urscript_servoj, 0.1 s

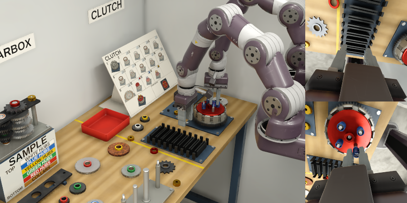R joints 0 20 38 107 1 15 72, 373 -188 128, 0 0 -100, -96 -29 0, 17. L joints -25 37 21 94 0 28 17, 427 14 135, -1 0 -100, -14 -99 0, 45. Torso joints 856. Base. Camera -35 1343 1019, 36 -79 -50, -91 -41 0
servoj([-0.0010, 0.3498, 0.6562, 1.8730, 0.0087, 0.2615, 1.2646]) # right
rq_move(210) # right
servoj([-0.4432, 0.6443, 0.3639, 1.6429, 0.0068, 0.4962, 0.2984]) # left
rq_move(133) # left
set_torso([0.856])
set_base([0.000, 0.000, 0.0000])

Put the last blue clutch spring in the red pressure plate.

servoj([-0.0015, 0.3887, 0.6752, 1.8504, 0.0108, 0.2224, 1.2623]) # right
rq_move(226) # right
